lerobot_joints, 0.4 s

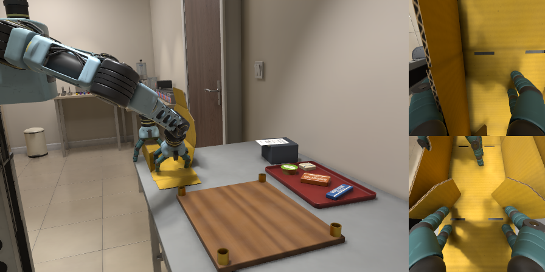R joints 67 35 -102 80 111 -36 28, 483 -49 31, 3 61 -79, 100 -5 0, 95, tips 18 -55 131, 19 56 131, -19 55 131, -19 -55 131. L joints 78 32 -115 92 77 -60 -119, 438 131 14, -1 0 -100, 100 -9 -1, 112, tips 18 66 131, 19 -66 131, -19 -66 131, -19 66 131. Torso joints 767. Base. Camera 236 -1130 401, 32 92 -24, 94 -34 -4
{"right_j1.pos": 66.7, "right_j2.pos": 35.1, "right_j3.pos": -102.4, "right_j4.pos": 79.9, "right_j5.pos": 111.2, "right_j6.pos": -36.3, "right_j7.pos": 28.4, "right_grip.pos": 85, "right_thumb_x.pos": 18.1, "right_thumb_y.pos": -55.2, "right_thumb_z.pos": 131.2, "right_index_x.pos": 18.6, "right_index_y.pos": 55.7, "right_index_z.pos": 131.1, "right_middle_x.pos": -18.6, "right_middle_y.pos": 54.6, "right_middle_z.pos": 130.9, "right_ring_x.pos": -18.6, "right_ring_y.pos": -54.6, "right_ring_z.pos": 131.0, "left_j1.pos": 77.9, "left_j2.pos": 31.9, "left_j3.pos": -114.6, "left_j4.pos": 92.2, "left_j5.pos": 77.2, "left_j6.pos": -59.9, "left_j7.pos": -119.5, "left_grip.pos": 100, "left_thumb_x.pos": 18.2, "left_thumb_y.pos": 65.6, "left_thumb_z.pos": 130.6, "left_index_x.pos": 18.6, "left_index_y.pos": -66.0, "left_index_z.pos": 131.0, "left_middle_x.pos": -18.6, "left_middle_y.pos": -65.7, "left_middle_z.pos": 131.1, "left_ring_x.pos": -18.6, "left_ring_y.pos": 66.4, "left_ring_z.pos": 131.2, "t1.pos": 767.2, "forward.pos": 0.0, "left.pos": 0.0, "turn_left.pos": 0.0}

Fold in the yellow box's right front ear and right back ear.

{"right_j1.pos": 69.6, "right_j2.pos": 30.1, "right_j3.pos": -105.8, "right_j4.pos": 78.6, "right_j5.pos": 108.6, "right_j6.pos": -35.2, "right_j7.pos": 35.1, "right_grip.pos": 86, "right_thumb_x.pos": 18.5, "right_thumb_y.pos": -56.0, "right_thumb_z.pos": 131.1, "right_index_x.pos": 18.6, "right_index_y.pos": 56.4, "right_index_z.pos": 131.0, "right_middle_x.pos": -18.6, "right_middle_y.pos": 55.1, "right_middle_z.pos": 130.8, "right_ring_x.pos": -18.6, "right_ring_y.pos": -54.2, "right_ring_z.pos": 131.1, "left_j1.pos": 76.8, "left_j2.pos": 30.3, "left_j3.pos": -114.4, "left_j4.pos": 88.9, "left_j5.pos": 80.4, "left_j6.pos": -61.0, "left_j7.pos": -123.0, "left_grip.pos": 90, "left_thumb_x.pos": 18.2, "left_thumb_y.pos": 60.6, "left_thumb_z.pos": 133.6, "left_index_x.pos": 18.6, "left_index_y.pos": -65.7, "left_index_z.pos": 131.1, "left_middle_x.pos": -18.6, "left_middle_y.pos": -65.8, "left_middle_z.pos": 131.3, "left_ring_x.pos": -18.6, "left_ring_y.pos": 55.8, "left_ring_z.pos": 134.3, "t1.pos": 766.7, "forward.pos": 0.0, "left.pos": 0.0, "turn_left.pos": 0.0}
